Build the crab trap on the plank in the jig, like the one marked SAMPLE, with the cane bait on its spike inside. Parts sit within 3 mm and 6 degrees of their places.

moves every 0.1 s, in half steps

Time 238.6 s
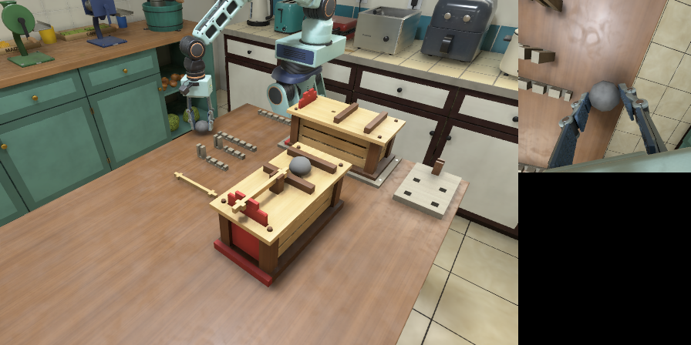C536 R444639522500600499401501511054e503524568

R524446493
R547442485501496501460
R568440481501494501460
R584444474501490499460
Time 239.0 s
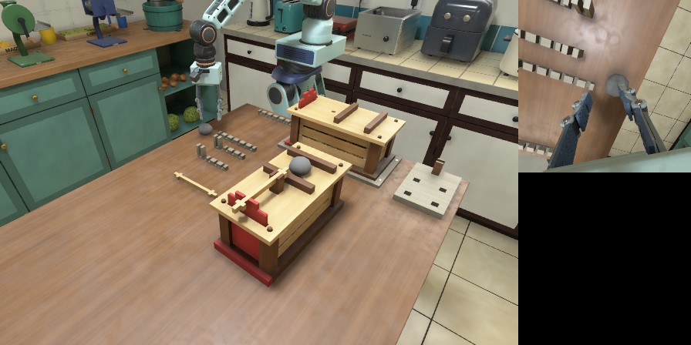C536 R455626518499600499400500508046e511512568

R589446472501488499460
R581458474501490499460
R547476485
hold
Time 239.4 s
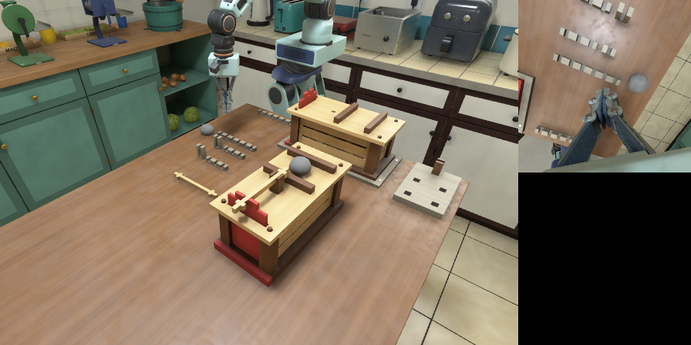C536 R469619514500600500400500502000e521503568

hold
hold
hold
R487506504500492500500
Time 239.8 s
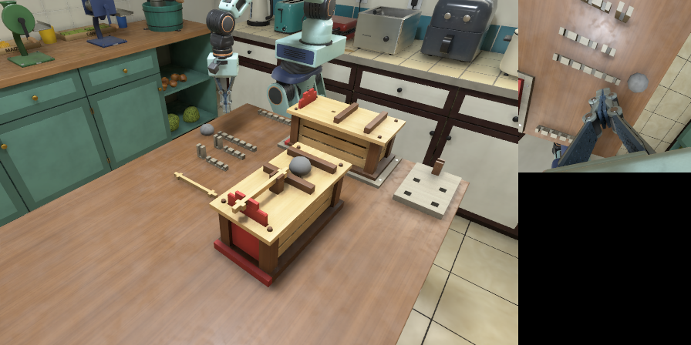C536 R468619514500600500400500501000e521503568

R474514508500482500540
R460520514500468500540
R452526516500454500540
R449528519500446500540
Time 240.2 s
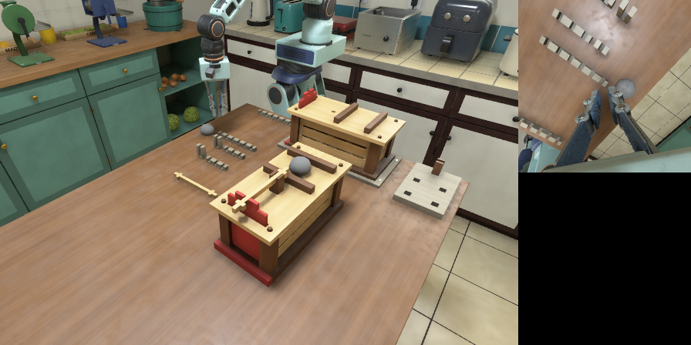C536 R459624517500600501404500473022e514507569

R450528518499444501540
R453524515499452501540
R459520512500460500535
R469516511500472500500
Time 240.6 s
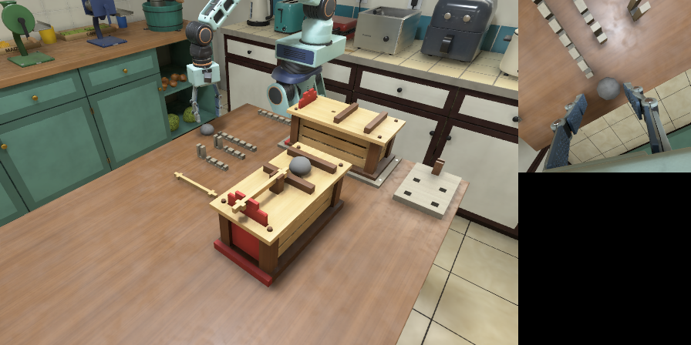C536 R450629521500600501418501442078e505514572

R480512508499484501500
R490506504
hold
R499500499500500500500
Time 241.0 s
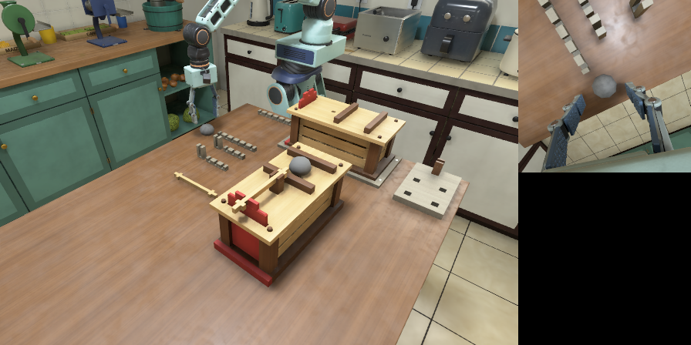C536 R448630522500600500421500438078e503515573

hold
R500500500
R501502501
R500518500
R500536500
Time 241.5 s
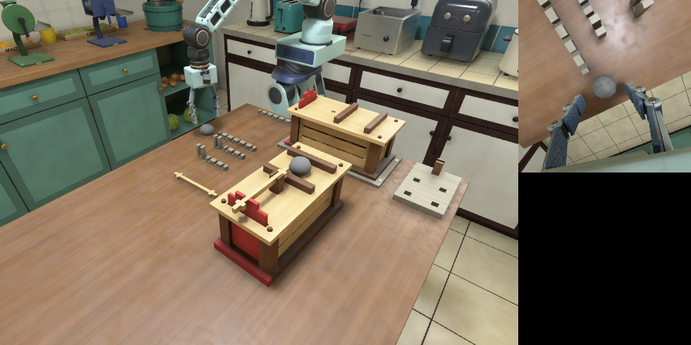C536 R448632521500600500421500438078e503516572

R500548500
R501552499499500501500
R501544499
R500532500
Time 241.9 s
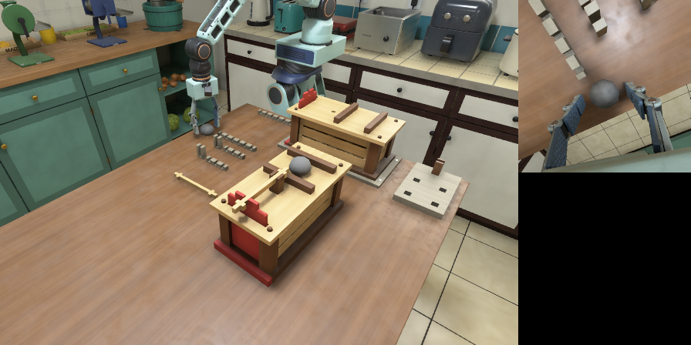C536 R448642521500600500421500438078e501522570

R500514500
R500504500
hold
R500500500500500500460
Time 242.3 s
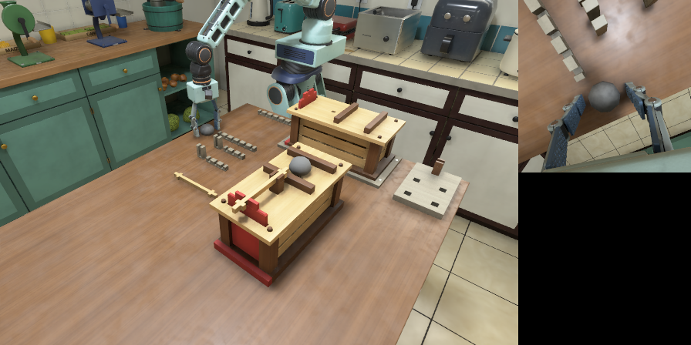C536 R448644521499600500421499438078e501523570

R500500500500500500460
R500498500500500500460
R500500500500500500460
R500500500500500500460
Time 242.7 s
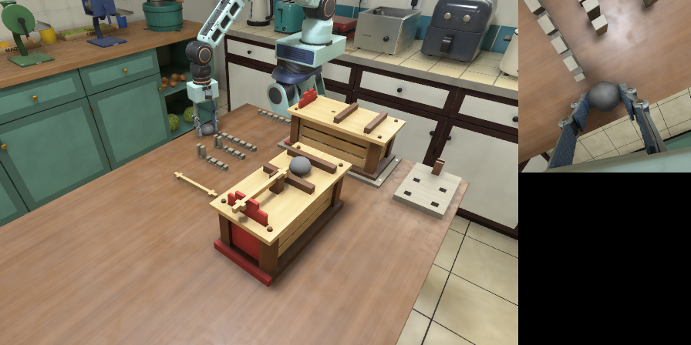C536 R448644521500600500421499438054e501523570

R500500500500500500490
R500500500500500500490
R500500500500500500490
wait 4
R500484500
R500468500
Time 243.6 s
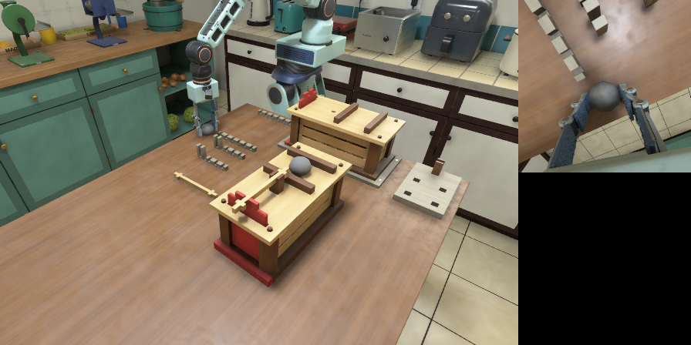C536 R448644521500600500421499438054e501522570

R507454496
R521448493
R544440485
R567436480
